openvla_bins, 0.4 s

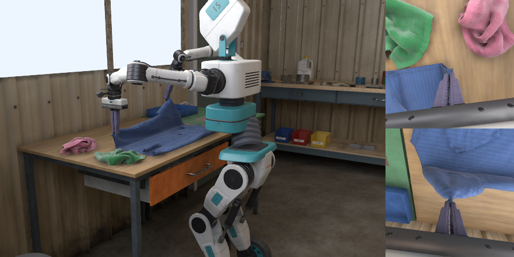R -157 -193 2281, -32 86 40, -52 19 -83, 4. L -380 16 1872, 0 98 22, -85 -12 51, 4. Base. Camera 1303, 0 -98 -22

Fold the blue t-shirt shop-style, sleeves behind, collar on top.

155 121 110 128 128 128 13 136 122 121 128 128 128 11 128 128 128
